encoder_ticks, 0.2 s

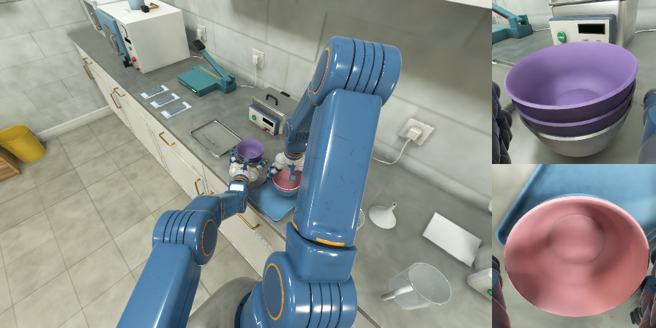R joints 37 25 -15 113 -14 29 -77, 293 -497 84, 0 0 -100, 79 61 0, 115, tips 0 -72 116, 16 70 117, -15 70 117. L joints -50 101 -1 57 -3 -45 76, 462 -458 66, 57 -81 -12, -82 -56 -8, 114, tips 0 69 117, 15 -69 119, -15 -67 119. Torso joints 228. Camera 37 -53 720, 48 -44 -76, -68 -73 0
2473,2327,1877,3330,1893,2373,1175,115,0,-72,116,16,70,117,-15,70,117,1484,3198,2031,2701,2012,1534,2909,114,0,69,117,15,-69,119,-15,-67,119,228

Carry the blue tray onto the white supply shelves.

2474,2327,1878,3330,1893,2373,1175,115,0,-71,116,16,70,117,-15,70,117,1485,3172,2032,2757,2012,1503,2907,115,0,71,116,15,-71,118,-15,-70,118,228
